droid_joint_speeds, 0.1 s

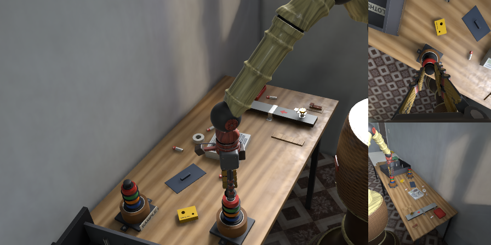R joints -25 33 7 102 0 39 -164, 566 255 200, -1 0 -100, 15 -99 0, 28. Torso joints 296. Base. Camera 489 1043 1082, 19 -77 -61, -98 -15 -11

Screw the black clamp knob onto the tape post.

[0.00, 0.02, 0.01, -0.01, 0.00, -0.02, 0.01, 0.85, 0.000, 0.000, 0.000, 0.00]
